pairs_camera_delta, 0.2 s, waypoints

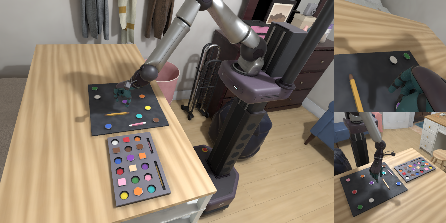R -222 -48 993, -20 78 60, -84 -44 30, 29, tips 15 16 125, 15 77 125, 6 44 74, -10 40 66, -22 39 59. Base. Camera 1591, 14 -75 -64

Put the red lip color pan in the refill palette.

position x=-20 y=-45 z=+51 rotation rx=+1.3 ry=-1.3 rz=-2.1 grip=-1 thumb thumb_x=+0 thumb_y=+0 thumb_z=+0 index index_x=+0 index_y=+0 index_z=+0 middle middle_x=+0 middle_y=+0 middle_z=+0 ring ring_x=+0 ring_y=+0 ring_z=+0 little little_x=+1 little_y=+0 little_z=-1 | base forward=+0 left=+0 turn_left=+0.0
